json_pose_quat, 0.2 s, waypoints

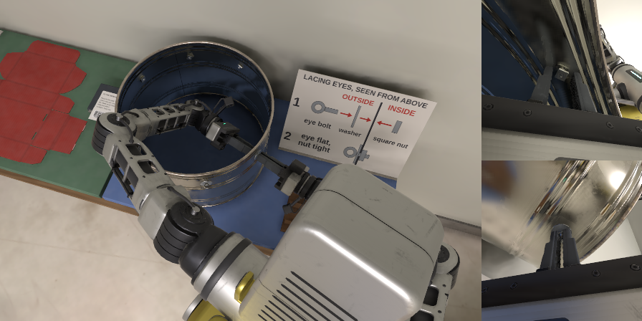R 358 259 204, -6 100 1, -79 -5 61, 6. L 354 296 204, 7 -100 -1, -59 -5 81, 29. Base. Camera -7 46 1117, 32 25 -91, 64 -77 1
{"right": {"position": [0.358, 0.259, 0.204], "rotation": [0.293, -0.330, 0.622, 0.647], "gripper": 0.006}, "left": {"position": [0.354, 0.296, 0.204], "rotation": [0.661, 0.683, -0.195, 0.242], "gripper": 0.029}, "base": [0.000, 0.000, 0.000]}

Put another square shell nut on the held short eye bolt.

{"right": {"rotation": [0.444, -0.477, 0.520, 0.553], "gripper": 0.000}, "left": {"position": [0.354, 0.296, 0.205], "rotation": [0.699, 0.711, -0.021, 0.074]}}
